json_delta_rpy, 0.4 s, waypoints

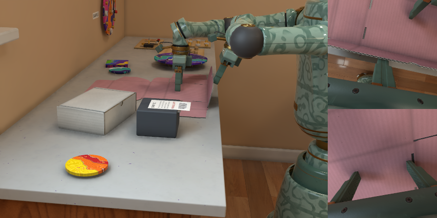R 596 -45 865, 1 0 -100, -1 -100 0, 96. L 457 63 917, 38 1 -93, 1 -100 -1, 0. Base. Camera 509 1488 1285, 9 -94 -32, -99 -10 3

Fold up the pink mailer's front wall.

{"right": {"position": {"x": 0.1, "y": -1.5, "z": -9.5}, "rotation": {"roll": 0.2, "pitch": 0.3, "yaw": 0.4}}, "left": {"position": {"x": 55.7, "y": 0.8, "z": -11.4}, "rotation": {"roll": 0.1, "pitch": 5.8, "yaw": 0.0}}, "base": {"forward": 0.0, "left": 0.1, "turn_left": 0.0}}
